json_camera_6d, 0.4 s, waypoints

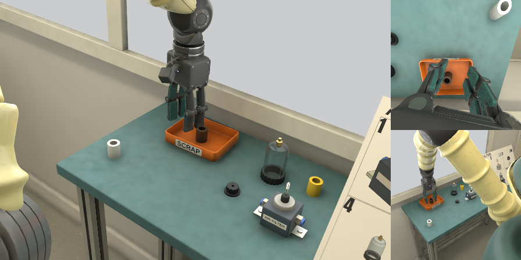R -21 -31 924, -5 84 54, -62 -45 64, 46. Camera 1353, 5 -84 -54
{"arm": {"position": [-0.021, -0.031, 0.924], "rotation": [-0.784, 0.304, -0.542, -0.619, -0.451, 0.642], "gripper": 0.046}}

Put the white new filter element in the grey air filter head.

{"arm": {"position": [-0.168, -0.003, 0.879], "rotation": [-0.402, 0.478, -0.781, -0.914, -0.260, 0.312], "gripper": 0.046}}
